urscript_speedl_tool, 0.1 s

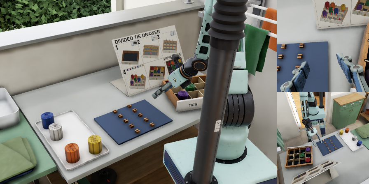R 112 702 1182, -48 77 43, 66 -1 75, 68. Base. Camera 816, 1 51 86, 100 -1 0

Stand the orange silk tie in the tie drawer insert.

speedl(in_tool([0.030, -0.237, 0.036, 0.21, 0.00, -0.18]), a=5)
rq_move(129)
set_base([0.000, 0.000, 0.00])
